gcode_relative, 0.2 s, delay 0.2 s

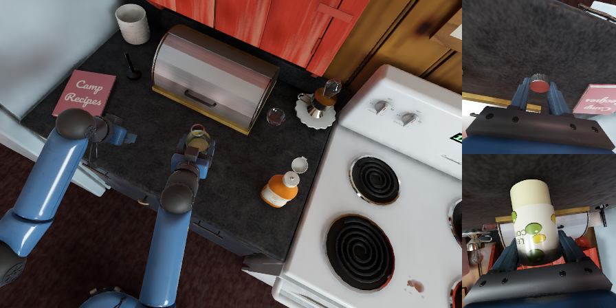R 817 18 101, 87 25 -43, -27 96 1, 73. L 747 240 60, 42 4 -91, -9 100 0, 36. Camera 530 -156 756, 41 10 -90, 44 -89 10

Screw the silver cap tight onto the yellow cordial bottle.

T1 G91 G1 X-17.0 Y23.4 Z-0.2 A0.0 B0.0 C0.0 S63.6
T2 G91 G1 X12.0 Y-17.7 Z48.5 A-0.7 B-4.6 C3.0 S26.8
